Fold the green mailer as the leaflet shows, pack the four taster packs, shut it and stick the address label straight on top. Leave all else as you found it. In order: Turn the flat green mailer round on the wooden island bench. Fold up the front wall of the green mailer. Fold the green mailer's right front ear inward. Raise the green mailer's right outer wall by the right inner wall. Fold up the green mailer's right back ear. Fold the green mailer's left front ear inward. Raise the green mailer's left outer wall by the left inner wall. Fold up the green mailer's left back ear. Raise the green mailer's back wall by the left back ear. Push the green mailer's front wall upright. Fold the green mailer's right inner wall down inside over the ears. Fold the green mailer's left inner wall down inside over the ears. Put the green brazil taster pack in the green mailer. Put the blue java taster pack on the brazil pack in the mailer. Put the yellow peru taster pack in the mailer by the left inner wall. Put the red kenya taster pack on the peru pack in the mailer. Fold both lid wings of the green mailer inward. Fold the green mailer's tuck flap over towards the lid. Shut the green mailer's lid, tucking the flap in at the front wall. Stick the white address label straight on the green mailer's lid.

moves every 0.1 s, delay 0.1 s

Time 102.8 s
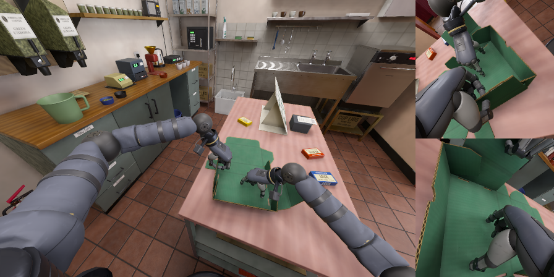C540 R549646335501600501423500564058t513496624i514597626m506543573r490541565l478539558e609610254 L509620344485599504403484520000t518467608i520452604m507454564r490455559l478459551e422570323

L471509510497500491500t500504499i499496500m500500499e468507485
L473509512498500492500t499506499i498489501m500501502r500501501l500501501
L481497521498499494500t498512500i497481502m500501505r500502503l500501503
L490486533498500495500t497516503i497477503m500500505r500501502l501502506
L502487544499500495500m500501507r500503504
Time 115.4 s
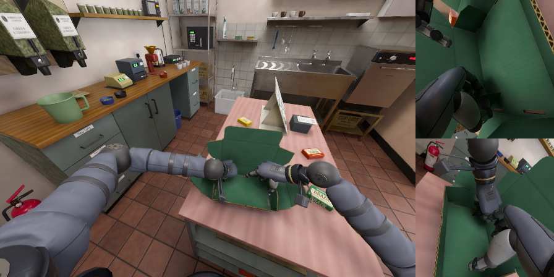C540 R548622324483598514423478560060t515495624i515599626m506543574r490540566l478539559e618605243 L518642350477585547405490472000t518464606i520450607m507454560r490457556l478458551e427581321

R493509460500500501500
R496520479
R499526500
R502519516
R504507523
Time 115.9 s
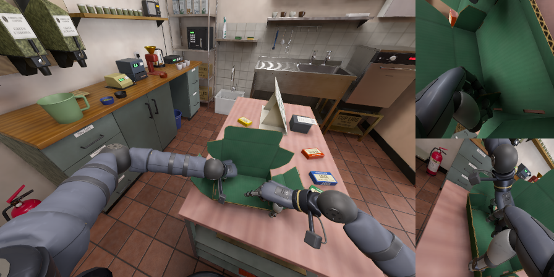C540 R545627309481597515423475559060t515495624i515599626m506543574r490540566l478539559e622605229 L518642351477585547405490472000t518464606i520450607m507454560r490457556l478458551e427581322

R505500525
R504499523
R502500515
R501501507
hold
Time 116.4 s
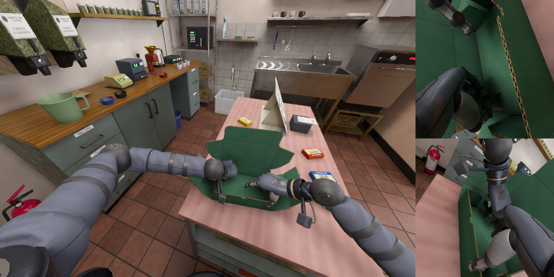C540 R547628318481597515423476559061t516495624i515599626m506543574r490540566l478539559e619607236 L518642350477585547405490472000t518464606i520450607m507454560r490457556l478458551e428581321

hold
L494509502499505499500
L491506502500511497500
L489504502501515496500e475492495
Rt499501500 L489501502502516495500e475489495
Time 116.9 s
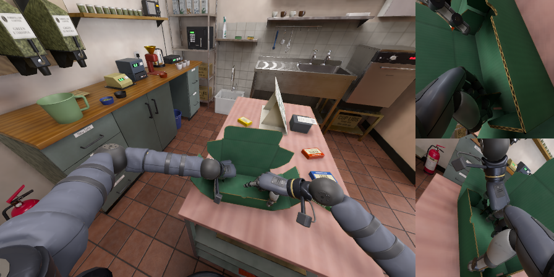C540 R547628319481597515423476560061t515495624i515599626m506543574r490540566l478539559e619607236 L517642350482586549403492479000t518464606i520450607m507454561r490457556l478458551e423580320

L490499500503516495500e476490494
L492497500505515496500e479494493
L495498499510510498500e486503493
L498499499514504500500e493513493
L500501499517501502500i504517485
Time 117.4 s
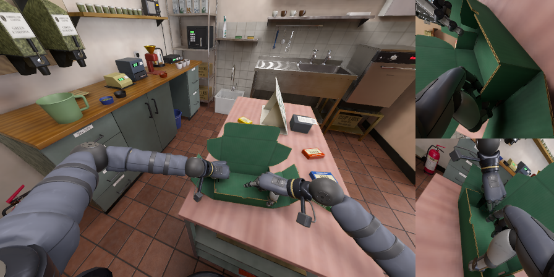C540 R547628318481597515423476559060t515496624i515599626m506543574r490540566l478539559e619606235 L513641350501581559400498505000t518464607i520451608m507454562r490457556l478458551e413577317

L501500500518501502500
L501501499518501502500
L500501499518501502500
L500503499517501502500
R500501500 L500506499517501502500
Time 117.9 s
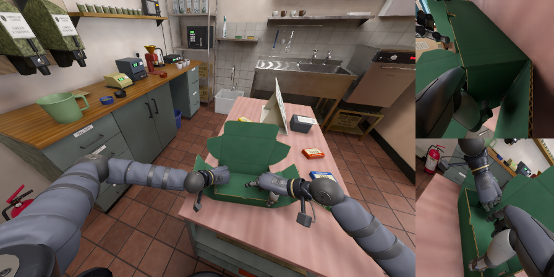C540 R547628318481597515423476559060t515496624i515599626m506543574r490540566l478539559e619606235 L513639351500559581400493506000t518464607i520451607m507454562r490457556l478458551e412586313

L500507500516500503500
R500500499 L500509500513500503500
R499501495 L499511499508501503500
R498499491500501500500 L498512498
R501487491500502500500
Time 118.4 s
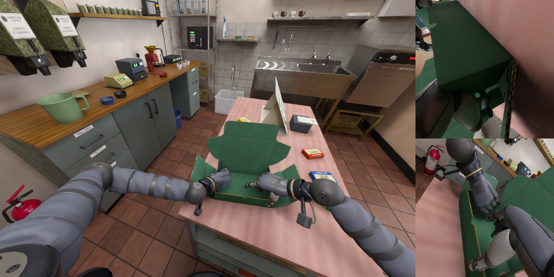C540 R547629318481597515423476559060t515496624i515599626m506543574r490540566l478539559e619607235 L514639351499542591401487505000t519464607i520451607m507455562r490457556l478458551e414592312

R505473493
R508460496500499499500 L497512499506500500500
R512455500500497498500
R518465508502493496500
R523481516503488493500
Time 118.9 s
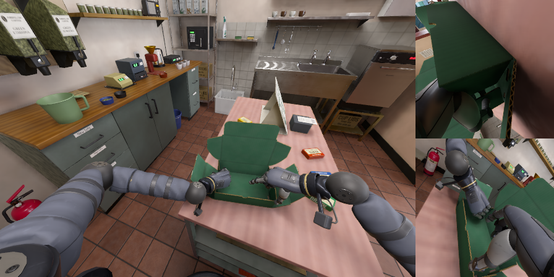C540 R550613314482597516423476559060t515496624i515599626m506543574r490540566l478539559e624599236 L514639351499543590401487505000t519464607i519451607m507455562r490457556l478458551e414592312

R524494521504485491500
R525500522504484491500
R530503521504484492500
R536504519505485493500
R544504514505488498500
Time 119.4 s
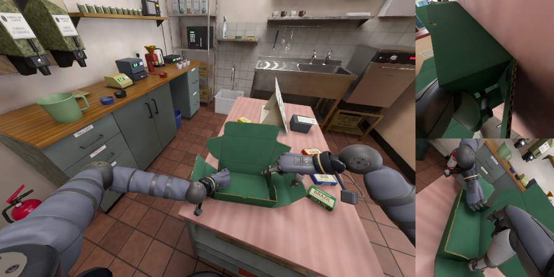C540 R564608324492598520408485535060t515496624i515599626m506543574r490540566l478539559e625594244 L514639351499543590401487505000t519464607i519451607m507455562r490457556l478458551e414591312

R551502509504491502500
R555502504503493506500
R556502501502494508500
R556502500502495508500
R554502501502495508500
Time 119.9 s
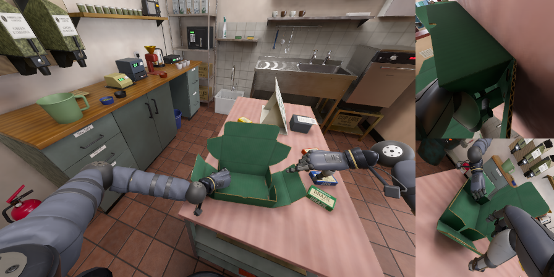C540 R591609328482595525404478518060t515496624i515599626m506543574r490540566l478539559e627591241 L514639351499543590401487505000t519464607i519451607m507455562r490457556l478458551e414591312

R546502501501496507500
R535502501501497505500
R520502501
R506501502500499500500
hold
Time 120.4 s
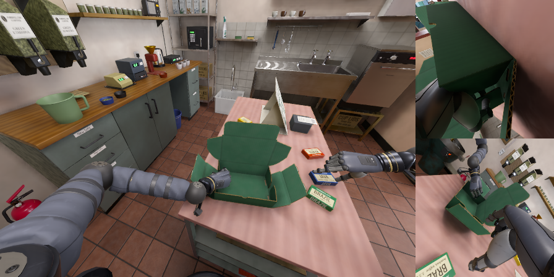C540 R612610328470592526407466511060t515496624i515599626m506543574r490540566l478539559e627590244 L514639351499543590401487505000t519464607i519451607m507455562r490457556l478458551e414591312

hold
R500500501
R500500501
R500500501
R500499501
hold
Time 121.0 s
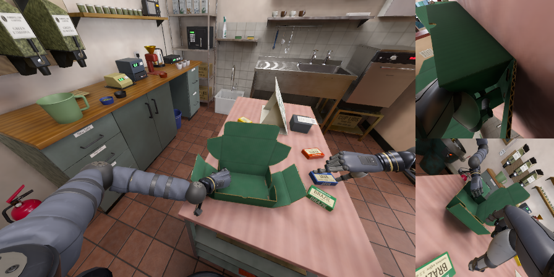C540 R612610328470592526406466510060t515496624i515599626m506543574r490540566l478539559e627589245 L514639351499543590401487505000t519464607i519451607m507455562r490457556l478458551e414591312

hold
hold
Rt500499500i501500500m500500501
Rt500498500i503502500m499501512
Rt500495499i506505499m498513534
Rt501494499i507506499m499544547
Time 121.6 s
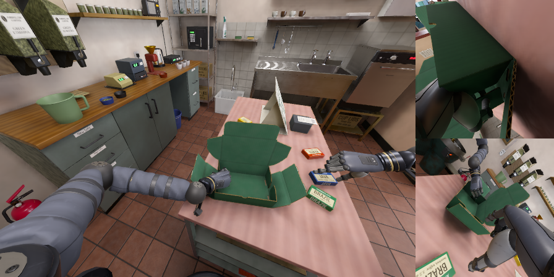C540 R612609328470592526406466510063t514494624i517600626m506543583r490540566l478539559e627589245 L514639351499543590401487505000t519464607i519451607m507455562r490457556l478458551e414591312

Rt501495499i506505499m501557535
Rm502545514
Rt500499500m502524501
hold
hold
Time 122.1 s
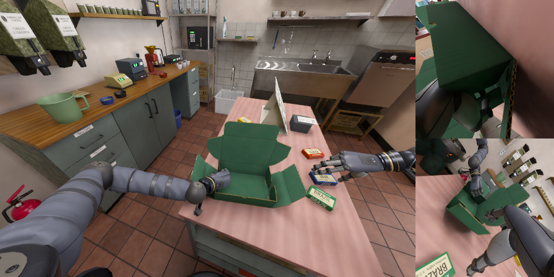C540 R612609328470592526406466510096t515488623i524605624m507605626r490540566l478539559e627589245 L514639351499543590401487505000t519464607i519451607m507455562r490457556l478458551e414591312

R497514505501499503500t500508501i500491501m500490500
R493528509501498507500t500512501i500488501m500488500
R489538512502496510500t500515501i500488500m500488500
R486541514502495511500t500512500i500490500m500488500
R481537515502496511500t500512500i500489500m500488500
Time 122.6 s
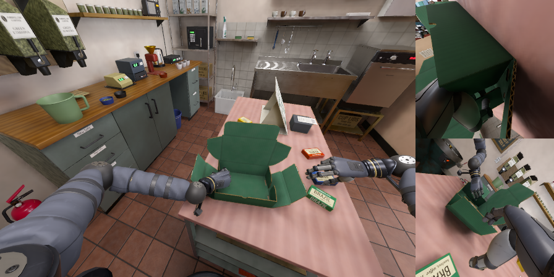C540 R609621331459587527410456505075t515502625i524591625m507593625r490540566l478539559e623594249 L514639351499543590401487505000t519464607i519451607m507455562r490457556l478458551e414591312

R478527514501496511500t500513500i500489500m500488500
R475513510499497509500t500501500i500494500m500494500
R473501508498499506500t500510499i499497500m500495499r500500499l501500499e493507504
R470493506499499504500t501525495i499489498m499489497r500500497l501500498e497507497
R468489506499499503500t503540488i498481496m499482494l501500497
